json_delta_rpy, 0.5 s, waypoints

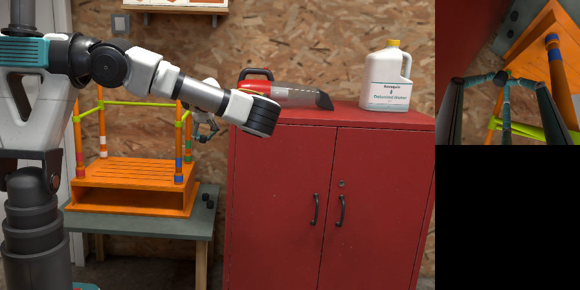R 640 -356 759, 64 17 -75, -14 98 10, 17, tips 0 -38 201, 3 0 197, -4 0 197. Base. Camera -821 -520 1154, 96 6 -28, 7 -100 3

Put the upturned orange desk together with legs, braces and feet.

{"arm": {"position": {"x": 67.9, "y": 34.8, "z": 138.0}, "rotation": {"roll": 2.6, "pitch": 1.1, "yaw": 2.0}, "grip": 0.12, "thumb": {"thumb_x": 0.0, "thumb_y": 21.8, "thumb_z": -4.1}, "index": {"index_x": -11.5, "index_y": -16.9, "index_z": -8.6}, "middle": {"middle_x": 10.8, "middle_y": -14.2, "middle_z": -7.3}}, "base": {"forward": 0.0, "left": -0.1, "turn_left": 0.0}}
